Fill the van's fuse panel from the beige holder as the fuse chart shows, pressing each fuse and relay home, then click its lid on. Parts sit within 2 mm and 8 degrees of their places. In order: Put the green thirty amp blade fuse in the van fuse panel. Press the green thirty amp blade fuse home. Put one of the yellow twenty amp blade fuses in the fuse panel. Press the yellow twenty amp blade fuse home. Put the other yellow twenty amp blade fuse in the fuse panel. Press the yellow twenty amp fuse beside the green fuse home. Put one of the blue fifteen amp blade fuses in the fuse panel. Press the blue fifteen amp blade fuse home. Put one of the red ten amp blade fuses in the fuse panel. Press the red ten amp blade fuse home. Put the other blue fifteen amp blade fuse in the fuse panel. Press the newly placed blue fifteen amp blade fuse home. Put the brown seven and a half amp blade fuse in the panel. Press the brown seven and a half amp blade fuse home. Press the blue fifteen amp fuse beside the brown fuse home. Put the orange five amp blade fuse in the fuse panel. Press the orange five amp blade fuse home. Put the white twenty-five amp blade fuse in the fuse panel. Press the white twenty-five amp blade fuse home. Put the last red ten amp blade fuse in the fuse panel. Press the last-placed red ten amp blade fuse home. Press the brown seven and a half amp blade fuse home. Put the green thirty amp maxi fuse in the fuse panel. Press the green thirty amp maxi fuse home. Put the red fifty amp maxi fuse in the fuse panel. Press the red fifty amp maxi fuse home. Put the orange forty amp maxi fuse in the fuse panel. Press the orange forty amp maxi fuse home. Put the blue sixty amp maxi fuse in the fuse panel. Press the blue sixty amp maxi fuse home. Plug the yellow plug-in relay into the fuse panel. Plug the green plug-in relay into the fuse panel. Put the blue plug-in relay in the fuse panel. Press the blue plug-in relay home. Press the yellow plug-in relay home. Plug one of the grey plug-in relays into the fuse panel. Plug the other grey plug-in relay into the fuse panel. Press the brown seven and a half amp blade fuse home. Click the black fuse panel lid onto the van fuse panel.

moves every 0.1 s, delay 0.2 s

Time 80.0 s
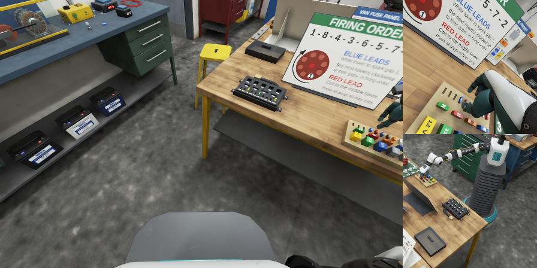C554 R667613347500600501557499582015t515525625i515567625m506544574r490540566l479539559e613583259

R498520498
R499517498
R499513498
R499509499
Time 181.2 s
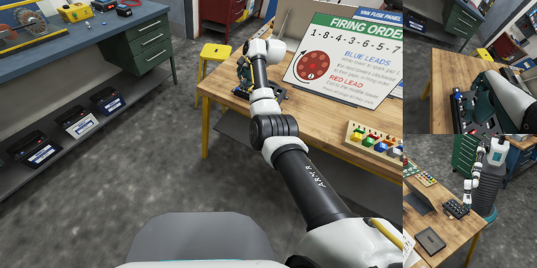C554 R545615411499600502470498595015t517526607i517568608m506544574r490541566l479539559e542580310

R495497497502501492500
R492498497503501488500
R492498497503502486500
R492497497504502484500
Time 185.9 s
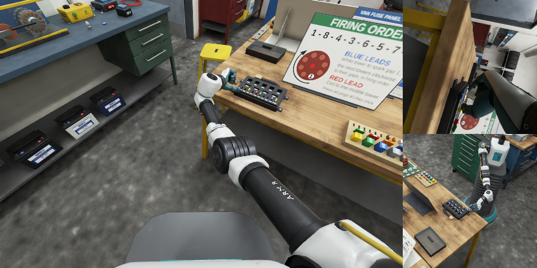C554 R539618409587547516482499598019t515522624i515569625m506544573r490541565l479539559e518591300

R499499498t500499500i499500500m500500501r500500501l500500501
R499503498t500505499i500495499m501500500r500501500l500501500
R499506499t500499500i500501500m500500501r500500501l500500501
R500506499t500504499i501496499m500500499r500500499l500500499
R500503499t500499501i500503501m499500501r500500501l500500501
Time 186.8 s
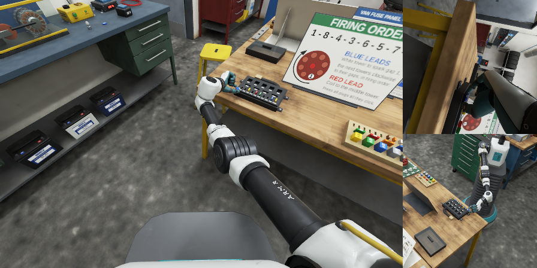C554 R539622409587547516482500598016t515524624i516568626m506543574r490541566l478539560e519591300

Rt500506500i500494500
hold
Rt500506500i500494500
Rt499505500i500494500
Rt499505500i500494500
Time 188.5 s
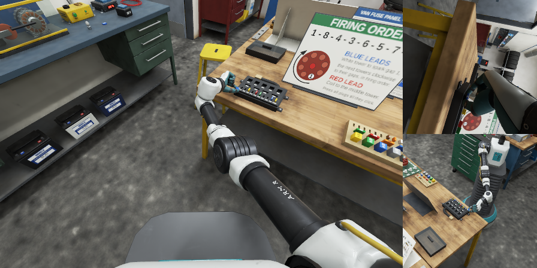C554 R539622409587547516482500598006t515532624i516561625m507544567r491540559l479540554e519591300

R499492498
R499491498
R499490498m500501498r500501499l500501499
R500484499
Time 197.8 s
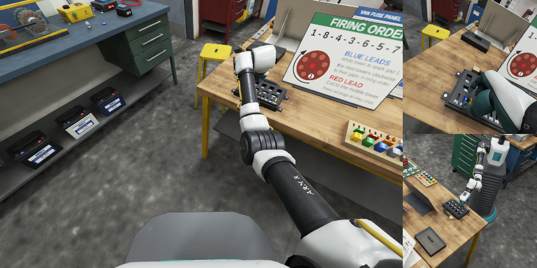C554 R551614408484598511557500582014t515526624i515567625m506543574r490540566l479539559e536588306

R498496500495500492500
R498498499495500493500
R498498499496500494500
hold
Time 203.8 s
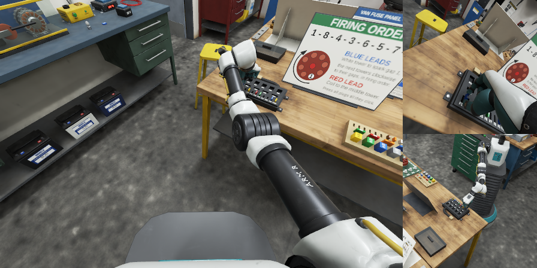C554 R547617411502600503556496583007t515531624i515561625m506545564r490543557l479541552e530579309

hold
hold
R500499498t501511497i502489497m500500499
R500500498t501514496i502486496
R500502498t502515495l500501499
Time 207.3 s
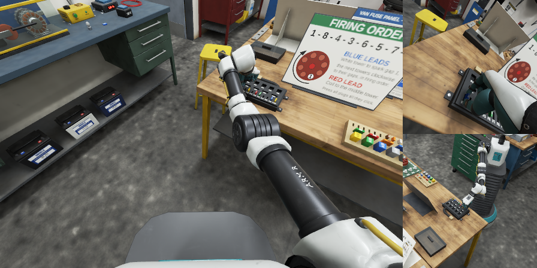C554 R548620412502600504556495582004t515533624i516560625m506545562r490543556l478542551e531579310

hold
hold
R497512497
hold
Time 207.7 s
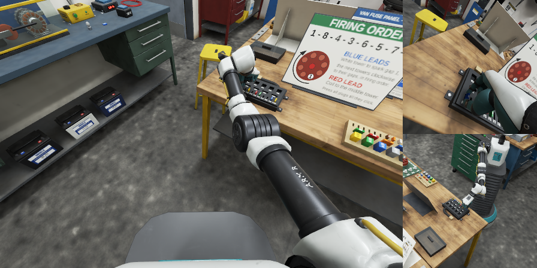C554 R548620412502600504556495582004t514533624i516560625m506545562r490543556l478542551e531579310

R497513497
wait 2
R498510497
R498506498
R499502498
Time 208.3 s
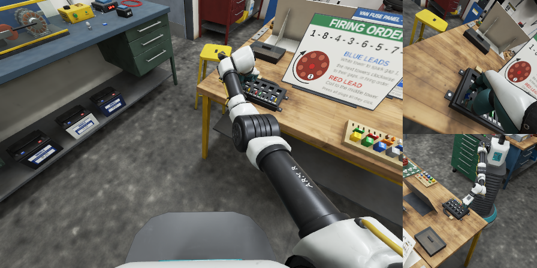C554 R548620412502600505556495582004t514534623i516561626m506545562r490543556l478542551e531580310

R499499498
R499499498
hold
hold
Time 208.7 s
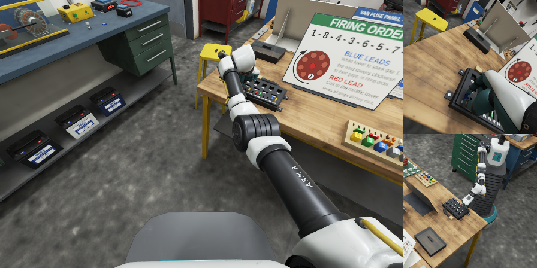C554 R548619411502600503557496582004t514534623i516560626m506545562r490543556l478542551e531579309

R498501498
R498503498
R498504498
R498505498
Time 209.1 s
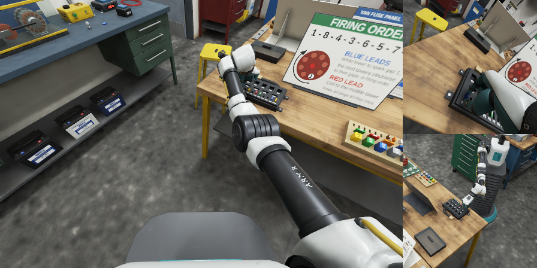C554 R547619411502600503557496582004t515534623i516560626m506545562r490543556l478542551e530579309

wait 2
R498503498
R498501498
R498500499
R498499499
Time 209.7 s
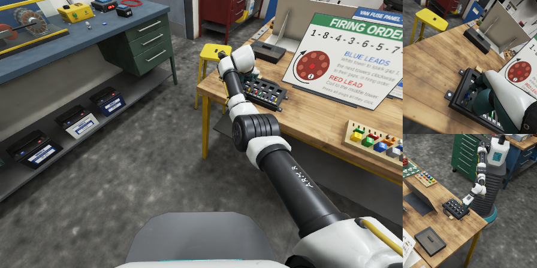C554 R547619412502600504557496582004t515534623i516560626m506545562r490543556l478542551e530579310

R499498498
R499499498
Rt505535483i508463480
Rt504530487i506469485r500501499
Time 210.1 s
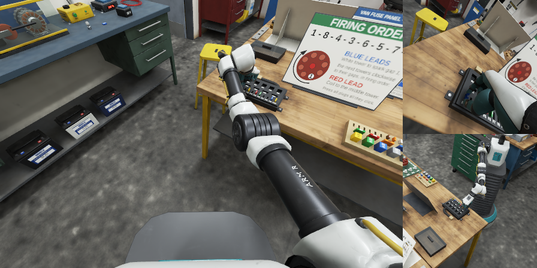C554 R547619411502600503556496582004t515533624i516560626m506545562r490543556l478542551e530579309

Rt504533485i507465482
Rt505538480i508461477
hold
R498499498
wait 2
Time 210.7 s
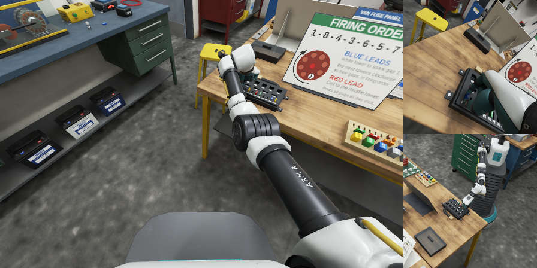C554 R547619411502600503556496582004t515533624i516560626m506545562r490544555l478542551e530579309

Rt502521492i503478491
Rt500499500i500499500
Rt500498500i500502500
Rt500496500i500504500
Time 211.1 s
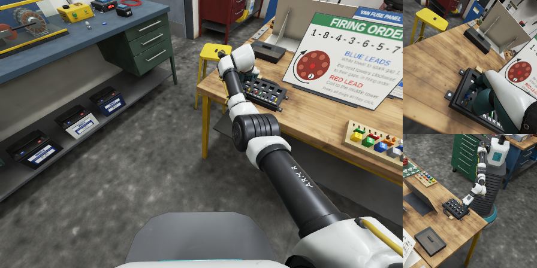C554 R547619411502600503556496582005t514533624i515561626m506545562r490544555l478542551e530579309

R499499499t500495500i500505499m500500502r500499502l500499501
Rm500497504r500496504l501497503
Rt501496501m500499505r500499505l500498504
Rt501498501i500500501m500498505r500499503l500498506
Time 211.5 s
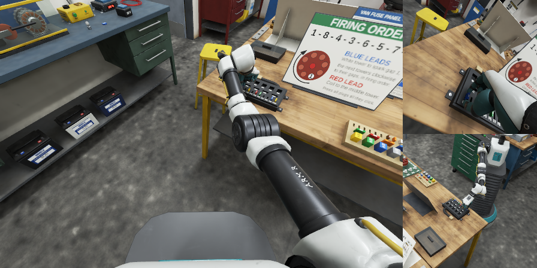C554 R547620411502600503556497583012t514529623i515566625m506545564r490543557l478542551e530579309

R499496498i500499500m500500503r500500506
R499494498m500500502l501500504
R499492498m500500502r500499504l501500502
R499488499501500499500t500501500m500500502l501500502
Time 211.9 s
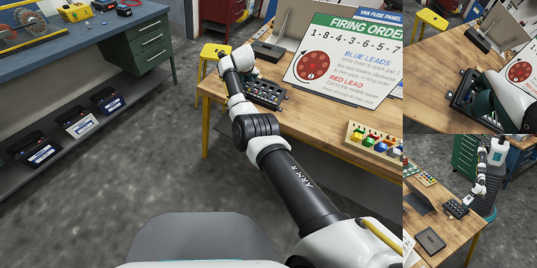C554 R547619411502600503556497583014t515526624i515567626m506543569r490541563l478539557e530579309

R499488499m500500502l500500501
R499491498501500499500m500500502
R499495498m500500502
Rm500500502
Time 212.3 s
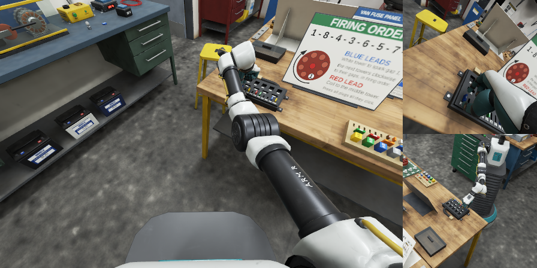C554 R547616411503600504556495583013t515527624i515567625m506543571r490540566l479539560e530579309

hold
Rm500501502
Rt500505500i500496500
hold
Rt500505500i500496500
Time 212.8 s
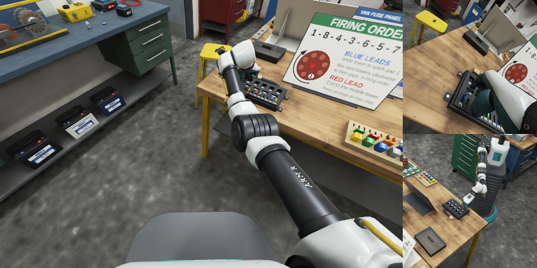C554 R547615411503600504556495582012t515528625i515566625m507543574r490540566l479539560e530579309

Rt500505500i500496500
Rt500504500i500496500
Rt500505500i501496500
Ri501495500
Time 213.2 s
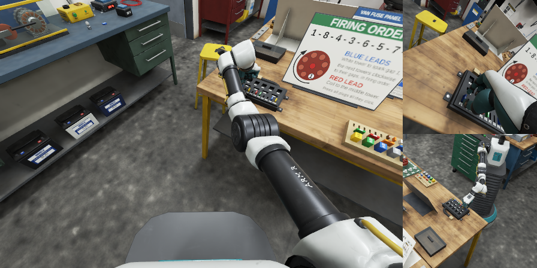C554 R547615411503600504556495582003t515534625i515561625m507543574r490540566l479539560e530579309

Rt500504499i500496499
Rt501517494i502484494m500500498r500501498l500500498
Rt500506498i501494498m500500499r499500500l501500500
Rt502515494i503485494m500500497r500501498l500500498
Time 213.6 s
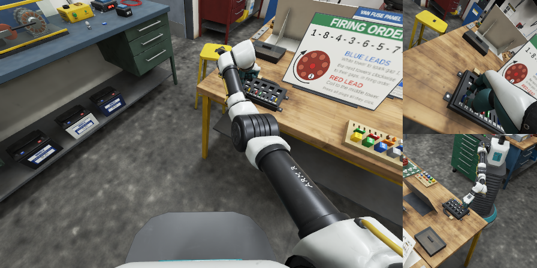C554 R547615411503600504556495582000t515541623i517553624m507543574r490540565l479539559e530579309

Rt501508497i501492497m500500497r500500497l501500497
Rt500499500i499501500m500500497
Rt500497501i499504501m500500503r500500503l500500502
Rt500499500i500501501m500500501r500500502l500500502
Rt501506498i501494498r500501500l500501500
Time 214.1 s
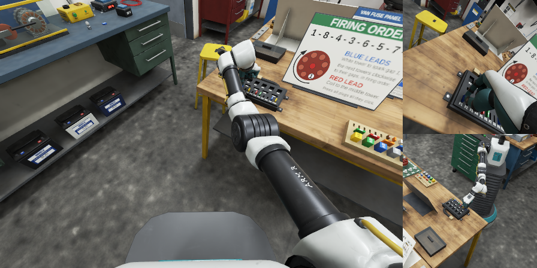C554 R547615411503600504556495582000t515541623i517554624m507544570r490540562l479539556e530579309

R499500499t502518492i503483492m500500497r500500497l500500498
R499502499t499497501i499502501m500500502r500500502l500500502
R499504498t500495502i499504502r500500502l500500502
R499505498t499495502l500500502
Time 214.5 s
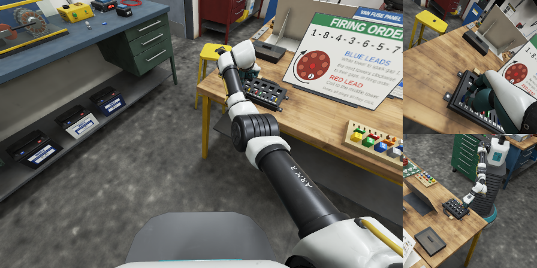C554 R547616411503600504556495582000t515543623i518552624m507543571r490541563l479539557e530579309

R499508497t500496501r500500501
R499512497
R500514497t499497501
R500516497i499500500
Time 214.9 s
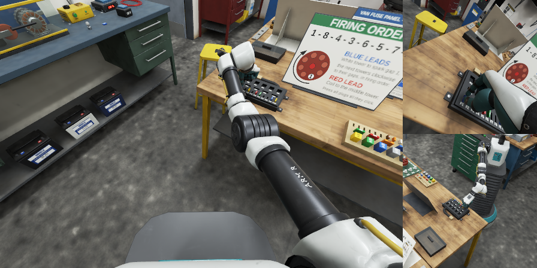C554 R547617412503600505556494582000t516539624i517556626m507544574r490541565l478539559e530580309

R501517497i499501500
Rt499497501
hold
R500515497
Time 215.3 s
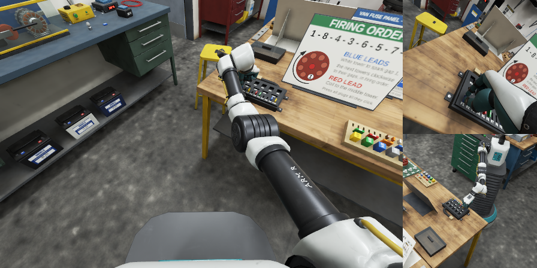C554 R547617413503600506556493582000t515539624i516555625m507544574r490540566l478539559e530580310

Ri499502501
hold
R500515495i499503501
R500516494t498497501
hold
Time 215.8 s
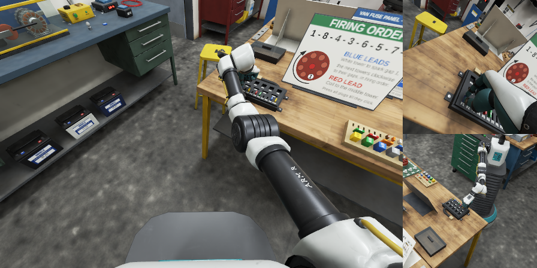C554 R547617413503600506556493582000t515538624i516554625m507544574r490540566l478539559e530580310

Ri499503501
R500516497i499503501
Rt498496501
R501516498t498496501
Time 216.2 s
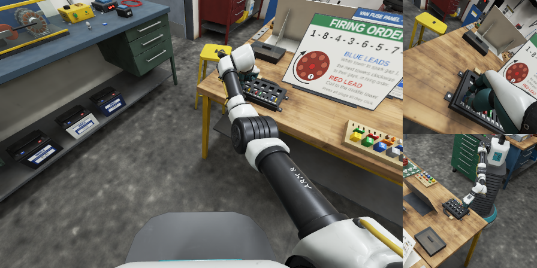C554 R547617412503600506556493582000t515539624i516555625m507544574r490540566l478539559e530580310

R502516498t498495501i499503501
R502516497
Ri499503500
R500516496
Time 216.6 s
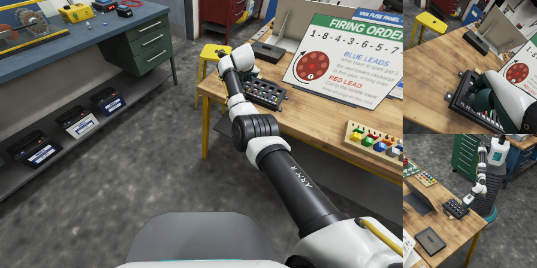C554 R547617413503600506556494582000t515538624i516557626m507544574r490540566l478539559e531579310

R500517496
hold
Ri500499500
Rt500503499i501493498
Rt500506498i501491497m500500498r500500498l501500499
R501515497m500500497r500500497l501500498
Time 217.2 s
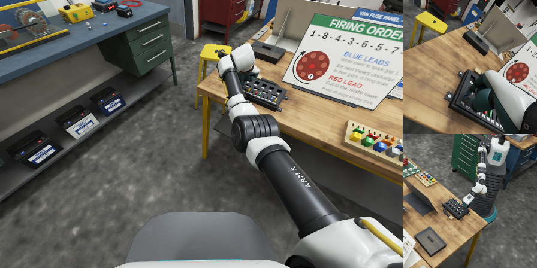C554 R547617412503600506556494582000t516539624i516557626m507544574r490540566l478539559e531580310

R501512497l500500497
R501507498i501493498m500500498l500500498
R501502498t500501499i501497499m499500500l500501500
R500495499t499492501i499506500m500500502r499500502l500500502
R499485498t499486501i498514501m500500502
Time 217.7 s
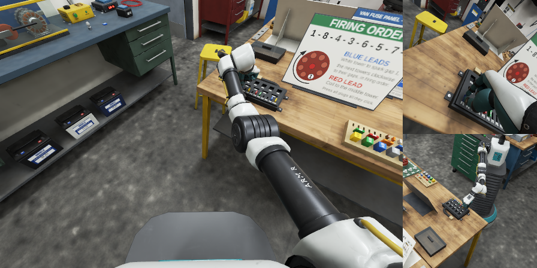C554 R547617412503600505556494582000t516541623i516553624m507544571r491540563l479539556e530580310

R501474497t499487501i498514501m500500502r500500502l500500502
R512469490m500500502r500500502l500500501
R527470483i500503500
R540478476
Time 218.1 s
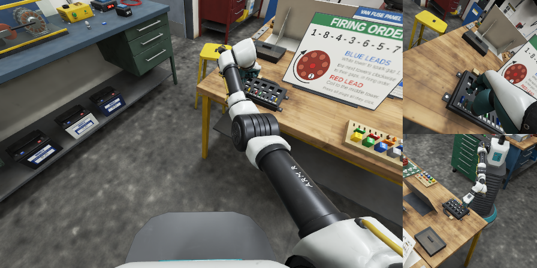C554 R547613411503600504556495582010t515529624i515565625m506544573r490540565l478539559e530579309

R546485473
R548491471
R549491471
R549493471
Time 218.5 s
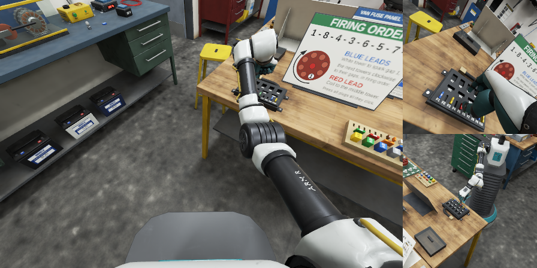C554 R564604402503600504556495582014t515526624i515568625m507544574r490540566l478539559e540589306

R550494471499500500500
R549495471
R550495471499501501500
R549497471
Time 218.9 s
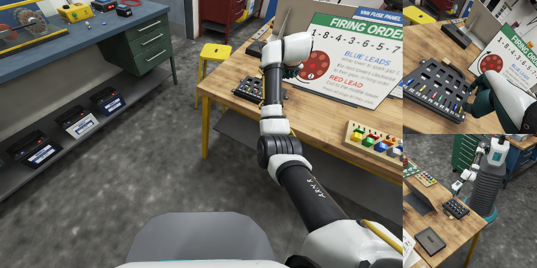C554 R581602392503600504556495583014t515526624i515568625m507544574r490540566l478539559e551594302

R549497472
R549498471499500500500
R549498471
R549499471
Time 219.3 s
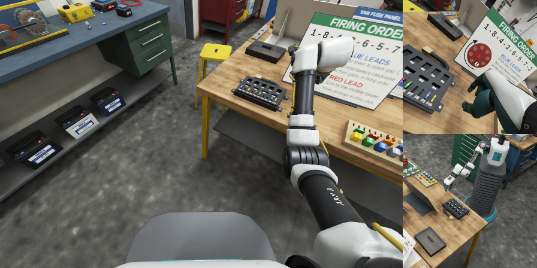C554 R602601381502600503557496582014t515526624i515568625m507544574r490540566l478539559e568597295

R549500472499501501500
R550501471
R550501471
R549502471
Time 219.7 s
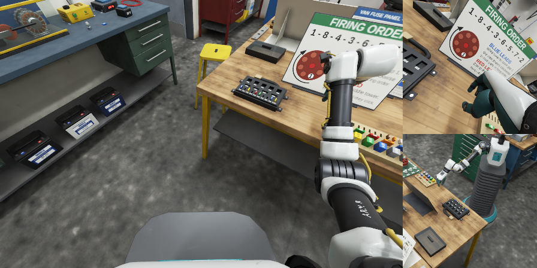C554 R624601369501600501557498582014t515526624i515568625m507544574r490540566l478539559e591595281

R548502471500500500500
R549504471
R548504472499500500500
R549506472
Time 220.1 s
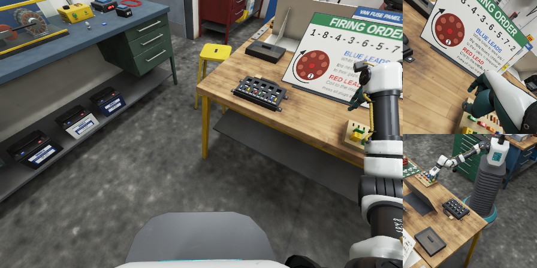C554 R644603358501600501557499582014t515526624i515568625m507544574r490540566l478539559e606588267

R547506472
R545508473500501500500
R540508476
R532509480
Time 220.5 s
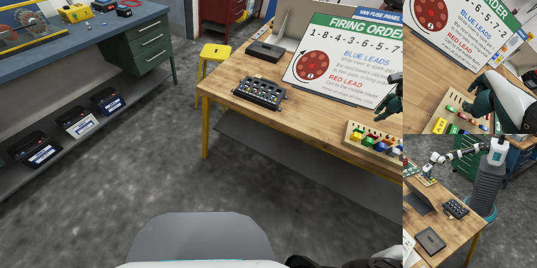C554 R662606348500600500557500582014t515526624i515568625m507544574r490540566l478539559e613582259

R526509484
R516509488
R509508492
R503504496
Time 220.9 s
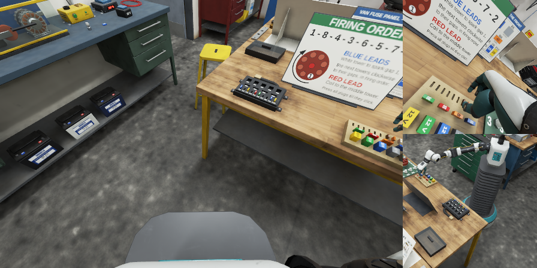C554 R677611340500600500558500581014t515526624i515568625m507544574r490540566l478539559e616577256

R500500498
hold
hold
hold
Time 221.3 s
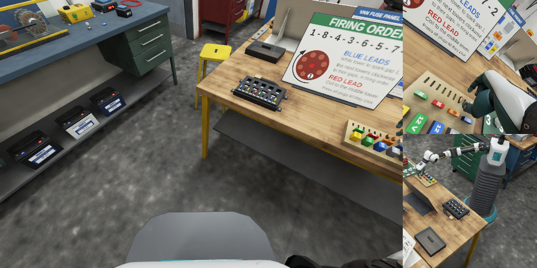C554 R679613339500600500558500581014t515526624i515568625m507544574r490540566l478539559e616577256

hold
hold
R497498498
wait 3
R498500499498500498500
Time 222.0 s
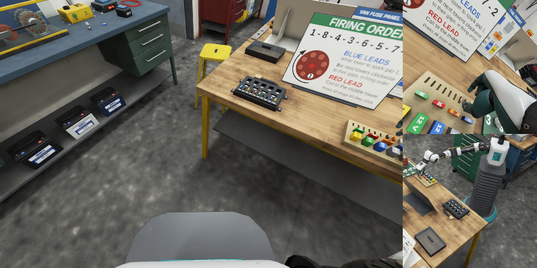C554 R679613339500600500558500581014t515526624i515568625m507544574r490540566l478539559e616577255

R497501500496500495500
R496503500495500494500
R496504500495500493500
R497506500495500494500
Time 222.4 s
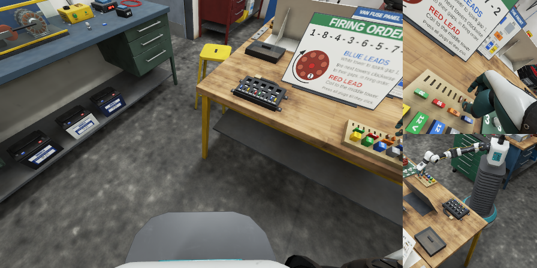C554 R679614339505600495558501581014t515526624i515568625m507544574r490540566l478539559e615579257

R497509500495500495500
R498512500497500497500
R498515499
R498513498
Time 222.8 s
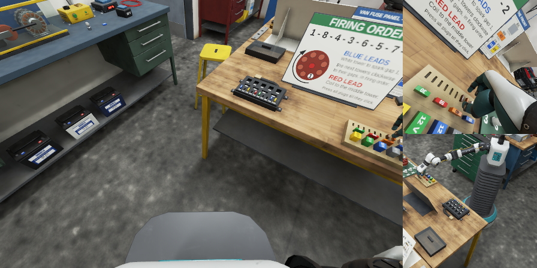C554 R678617339512599489558502581014t515526624i515568625m507544574r490540566l478539559e613582259

R498509498
hold
hold
hold
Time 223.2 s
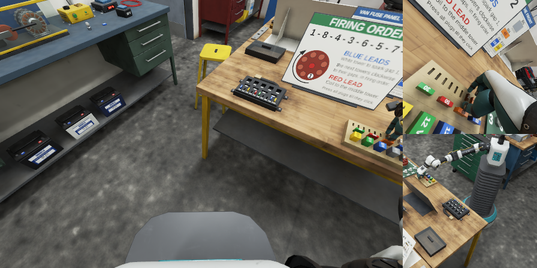C554 R678623339512599489558502581014t515526624i515568625m507544574r490540566l478539559e611585259

Rt500505500i500496500
hold
Rt500505500i500496500
R499499498t500504500i500495500
Rt500504500
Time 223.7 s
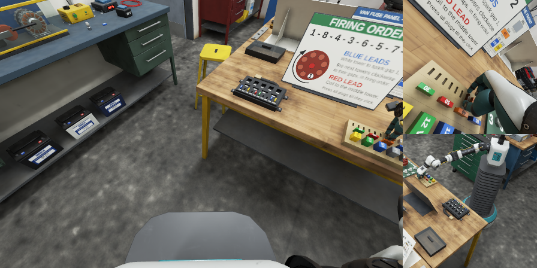C554 R678622339512599489558502581009t515530624i515565625m507544574r490540566l478539559e611585260

Rt500499500i500497500
Rt501504499i501495499m500500499r500500499
Rt501509497i501491497m500500497r500500497l501500498
Rt501513496i502488496
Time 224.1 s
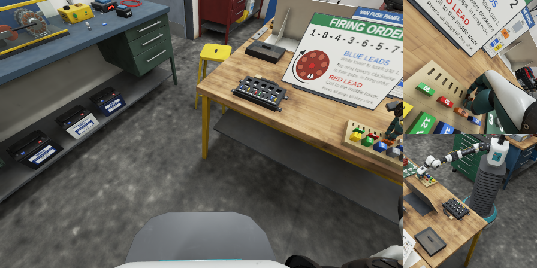C554 R678622339512599489558501581007t515531624i515563626m507544574r490540566l478539559e611585260

Rm500500497r500500497l501501497
Rt501513496i502488496m500500497r500500497
Rm500500497l500500498
Rm500500497r500500497l500500498
